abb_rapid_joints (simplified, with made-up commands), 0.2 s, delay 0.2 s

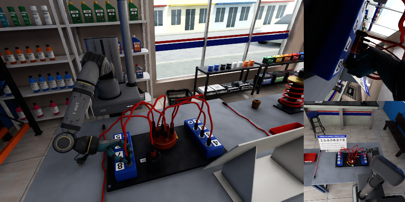R joints -1 61 -24 79 -96 -93 -29, 551 59 91, 60 61 -51, -69 72 4, 9, tips 12 28 104, 16 50 105, 3 49 105. Torso joints 570. Base. Camera 936 81 531, -86 19 -48, 24 97 -5
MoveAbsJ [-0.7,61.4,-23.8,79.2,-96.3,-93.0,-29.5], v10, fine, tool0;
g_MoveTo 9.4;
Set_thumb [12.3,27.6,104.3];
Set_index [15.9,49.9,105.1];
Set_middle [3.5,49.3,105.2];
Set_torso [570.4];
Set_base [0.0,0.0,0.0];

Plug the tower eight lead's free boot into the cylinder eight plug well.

MoveAbsJ [3.7,69.2,-20.7,69.2,-94.9,-98.9,-21.0], v200, fine, tool0;
g_MoveTo 0.0;
Set_thumb [16.3,53.6,92.7];
Set_index [17.1,31.8,97.0];
Set_middle [3.9,39.0,100.3];
Set_base [0.1,0.0,0.0];
